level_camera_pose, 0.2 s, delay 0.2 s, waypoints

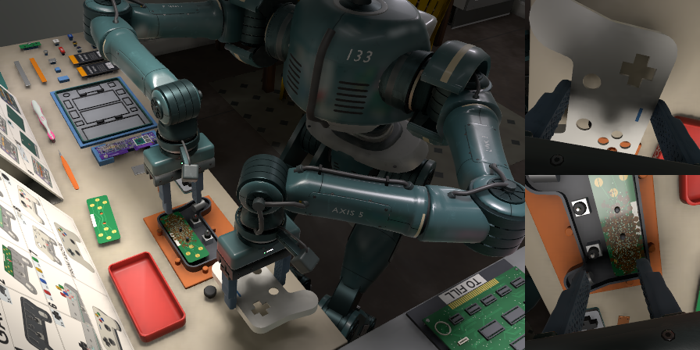R -112 655 708, 0 100 1, -85 0 -53, 47. L 23 652 515, 0 100 -1, -85 -1 -53, 77. Base. Camera 725, 3 64 77, 100 -5 0
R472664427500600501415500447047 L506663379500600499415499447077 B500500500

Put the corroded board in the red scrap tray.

R474667417500600500415500447047 L506663379500600500415500448067 B499500500
